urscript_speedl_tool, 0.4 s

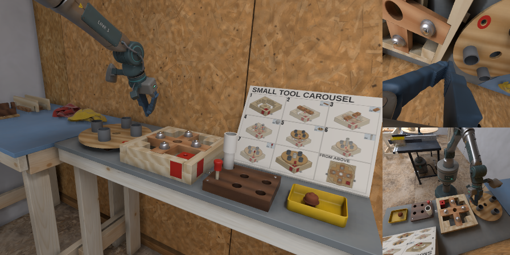R -158 213 912, 18 88 43, -93 1 38, 0. Camera 1182, 1 28 96, 100 -4 0

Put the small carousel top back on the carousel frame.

speedl(in_tool([0.024, 0.124, 0.015, -0.05, 0.00, -0.10]), a=5)
rq_move(142)
